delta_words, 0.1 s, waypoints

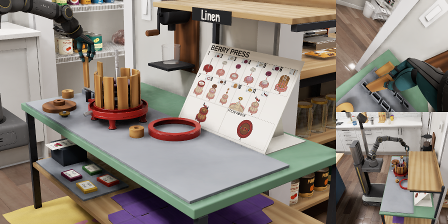R -340 397 1993, -3 100 -2, 77 3 64, 7, tips 13 28 105, 18 47 106, 3 47 106. Base. Camera 558, 0 30 95, 100 0 0

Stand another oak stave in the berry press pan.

R right 20 up 38 near 29 ccw 11 close 7t500505499i500497499m500498499 B500501500
